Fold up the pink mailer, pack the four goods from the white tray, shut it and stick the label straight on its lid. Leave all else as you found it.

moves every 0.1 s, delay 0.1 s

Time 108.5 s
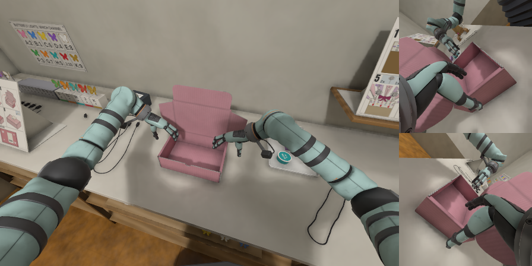C545 R529611335489599510406486532081t513490603i518588605m504588606e605588274 L466611351518598498403518516070t512502605i517420605m503420605e421581288

R560495497510506486500e529484473 L477495477502468496500
R561503503506506491500e523491473 L478496479502469495500e471530457
R562511509502506496500e518495474 L479496481502469496500e477527458
R562515512500507499500e514497477 L479497482502468496500
R562514512500507499500e510498481 L479496481502468496500
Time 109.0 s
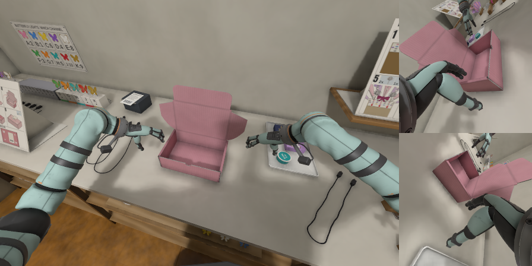C545 R563611337510597524409499542081t513491603i518588605m504588606e621581260 L455609342521597513411524460070t512502605i517419605m504420605e401599266

R560513510500507498500e507499485 L479495480502469497500
R554512508500507499500e504501490 L479495480502469497500
R535508505 L479495480502469496500e501518467
R515503502 L480496482502471497500
L487497489501482498500
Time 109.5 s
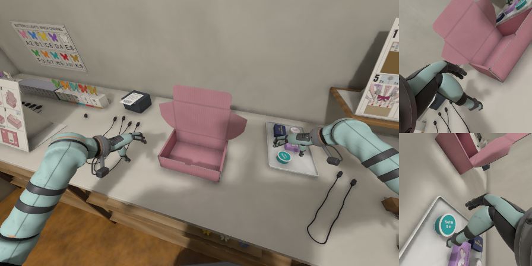C545 R590618342512597522414499551081t513491603i518588605m504588606e624580252 L444607333516595526446530421070t512502605i517419605m504420605e394608245

R500499500501501499500
L499499499500499500500
hold
L500499499
hold
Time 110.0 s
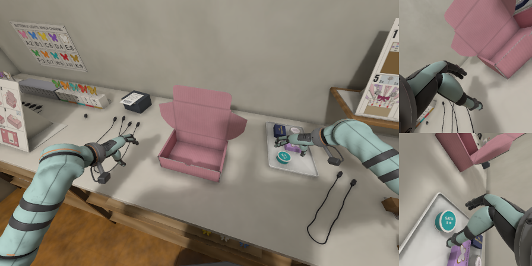C545 R592618342513597522415500552081t513491603i518588605m504588606e624581252 L439607330512595530466533412070t512502605i517419605m504420605e396611241

hold
R500498498
L500499498
hold
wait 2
R500513499t500510501i500495501m500495500
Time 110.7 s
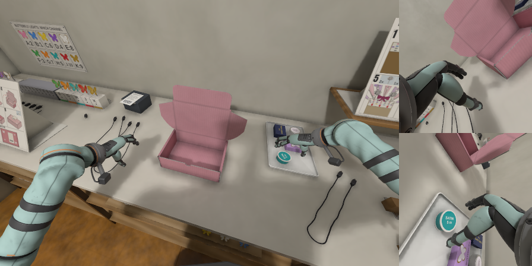C545 R592618342513597523415500552081t513491603i518588605m504588606e624581252 L439607329512595530466533412070t512502605i517419605m504420605e396611241

R499527500t500515501i500489501m500490500
R499526500t500515501i500488501m500489500
R500519499t500513500i500490500m500489500
R500511499t500506500i500490500m500489500
R499504499t500506500i500491500m500489500
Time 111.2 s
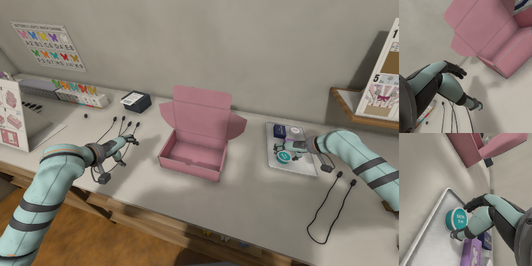C545 R593629342513597522415500552056t513507605i518575606m504577606e622586251 L439607329512595530466533412070t512502605i517419605m504420605e396611241

Rt500507500i500501500m500501500
Rt501515498i500498500m500502499
R500499499t501522497i500493500m500499499
Ri500489500m500494499
Ri500486499m500492499
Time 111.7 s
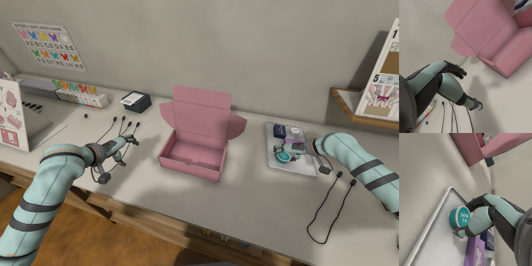C545 R593631342513596523415500552047t513514604i518573606m504574605e621587251 L439607329512595530466533412070t512502605i517419605m504420605e396611241

Rm500491499
Ri499486499m500492499
Rt502518496i499487499
hold
hold
R500480499
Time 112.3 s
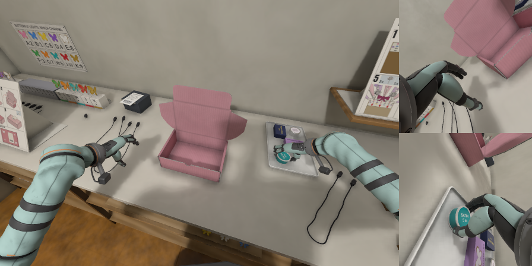C545 R593631342513597523415500552046t513514604i518572606m504572605e621587251 L439607329512595530466533412070t512502605i517419605m504420605e396611241

R496463498
R478464495500497499500
R459474491499495500500
R448479489499494500500
R443481488500494500500e492502517
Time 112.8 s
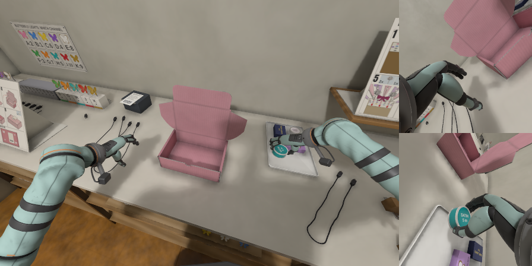C545 R581617340513597523412501548046t513514604i518572606m504572605e624580254 L439607329512595530466533412070t512502605i517419605m504420605e396611241

R440482487500494501500
R440483488500493501500
R441486495500493501500
R442490504500494501500
R442494514500495501500e461511540
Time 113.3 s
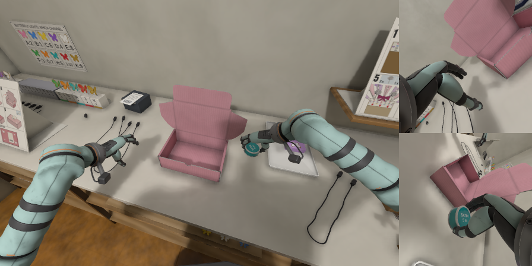C545 R548608336510597524407501538046t513514604i518572606m504572605e617581266 L440607329512595530466533412070t512502605i517419605m504420605e396611241

R443497522500495501500e454511540
R443499525500495500500e450507538
R445502524501495500500
R455516518
R468532511501499501500
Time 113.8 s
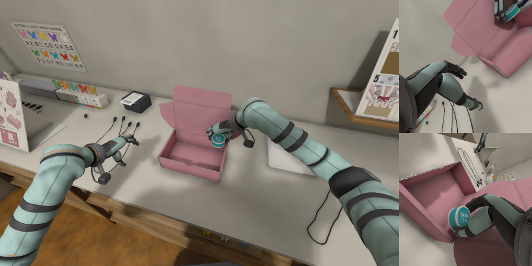C545 R519610349508597524404501529046t513514604i518572606m504572605e594585287 L440607329512595530466533412070t512502605i517419605m504420605e396611241

R485540504
R496540500
R501530499
R502518499
R500510499
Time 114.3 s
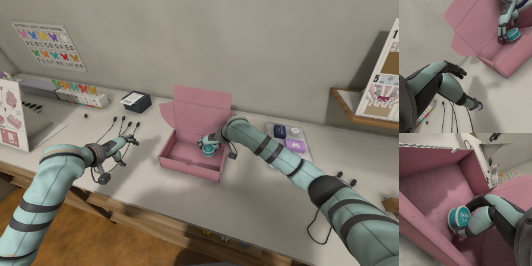C545 R512628351508597525404500529046t513514604i518572606m504572605e584594286 L440607329512595530466533412070t512502605i517419605m504420605e396611241

R500506499t500518496
hold
R501499499
hold
hold
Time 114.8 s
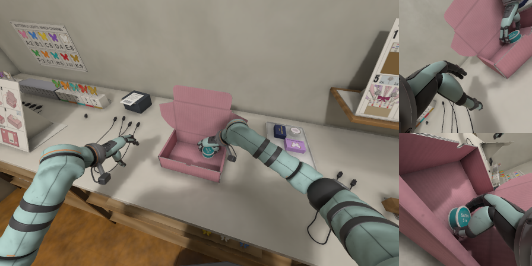C545 R512631351507597525404500529046t512514604i518572606m504572605e584596285 L440607329512595530466533412070t512502605i517419605m504420605e396611241

hold
hold
hold
R502499500
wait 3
Rt501509499i500494500m500497500
Rt500499500i500499500m500499500
Ri500501500m500501500
Rt500499500i500502500m500502500
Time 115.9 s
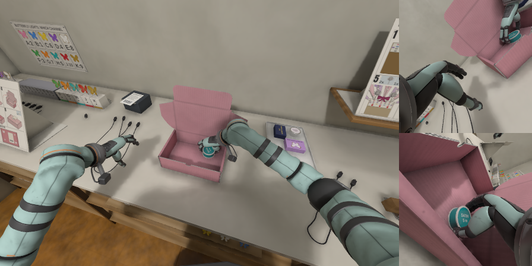C545 R513631351507597525404500529048t512512604i518573606m503573605e584596285 L440607329512595530466533412070t512502605i517419605m504420605e396611241

Rt500499500i500502500m500503500
Rt500498500i500503500m500503500
Rt500488500i500508500m500508500
Rt500483500i500512499m500512500
Rt501481499i500516496m500516498
Rt501483496i500516493m500516495
Ri500510495m500510496
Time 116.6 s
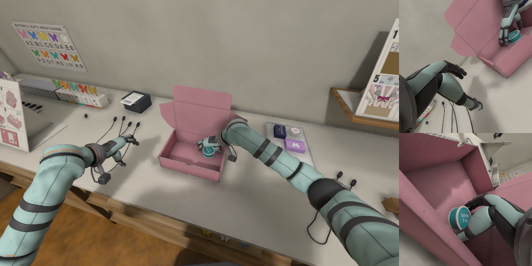C545 R513631351508597525404500529079t512495604i518587604m503587605e584596285 L440607329512595530466533412070t512502605i517419605m504420605e396611241

Ri500503498m500503499
Ri500498501
Rt500499499
hold
Rt501499499
